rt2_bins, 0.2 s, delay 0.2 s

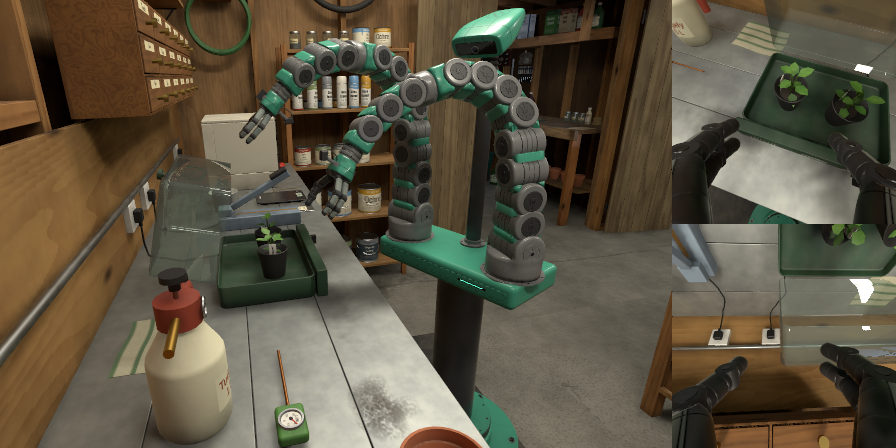R 639 -340 372, 67 -24 -70, 34 94 0, 79, tips 0 -49 146, 12 48 147, -12 47 147. L 580 -55 203, 61 -9 -79, -14 -99 0, 98, tips 0 58 146, 12 -56 147, -12 -57 147. Camera 1194 829 532, -57 -75 -33, -79 61 -2

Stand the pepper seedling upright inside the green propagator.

1 128 128 128 128 128 128 94 128 128 128 128 128 128 128 128 128 128 128 128 128 128 128 56 128 128 128 128 128 128 128 128 128
